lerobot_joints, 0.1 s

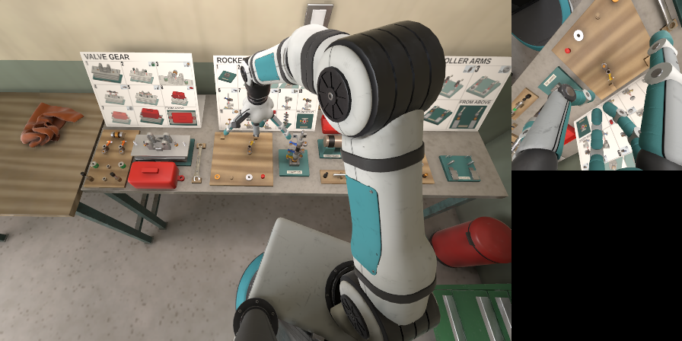R joints -44 35 97 -1 47 28, 471 387 1013, 2 -1 -100, 96 28 2, 20, tips 0 -18 145, 105 -34 136, 11 15 145, -10 14 145, -107 -35 133. Torso joints 780. Base. Camera 0 212 1705, 41 16 -90, 36 -93 0
{"j1.pos": -43.6, "j2.pos": 35.4, "j3.pos": 97.5, "j4.pos": -1.2, "j5.pos": 46.5, "j6.pos": 28.4, "grip.pos": 13, "thumb_x.pos": 0.0, "thumb_y.pos": -18.0, "thumb_z.pos": 145.0, "index_x.pos": 105.0, "index_y.pos": -34.1, "index_z.pos": 135.8, "middle_x.pos": 10.8, "middle_y.pos": 14.9, "middle_z.pos": 145.0, "ring_x.pos": -10.3, "ring_y.pos": 14.5, "ring_z.pos": 145.2, "little_x.pos": -107.4, "little_y.pos": -34.7, "little_z.pos": 133.5, "t1.pos": 780.0, "forward.pos": 0.0, "left.pos": 0.0, "turn_left.pos": 0.0}

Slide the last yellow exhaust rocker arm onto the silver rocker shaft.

{"j1.pos": -44.7, "j2.pos": 38.7, "j3.pos": 96.6, "j4.pos": -1.4, "j5.pos": 43.4, "j6.pos": 52.7, "grip.pos": 17, "thumb_x.pos": 0.0, "thumb_y.pos": -21.8, "thumb_z.pos": 146.7, "index_x.pos": 112.7, "index_y.pos": -36.0, "index_z.pos": 129.6, "middle_x.pos": 13.1, "middle_y.pos": 18.1, "middle_z.pos": 146.4, "ring_x.pos": -12.6, "ring_y.pos": 17.5, "ring_z.pos": 146.7, "little_x.pos": -112.1, "little_y.pos": -36.3, "little_z.pos": 129.7, "t1.pos": 780.0, "forward.pos": 0.0, "left.pos": 0.0, "turn_left.pos": 0.0}
